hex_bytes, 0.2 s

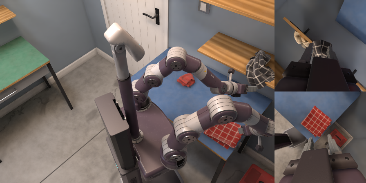R 461 1065 607, 0 88 48, 99 -8 14, 50. L 514 978 807, 86 42 29, -49 54 69, 50. Base. Camera 2066, -7 76 65, 100 9 0

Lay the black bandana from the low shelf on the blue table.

80080080080080080077E7FB80081B8008008006A0800800800
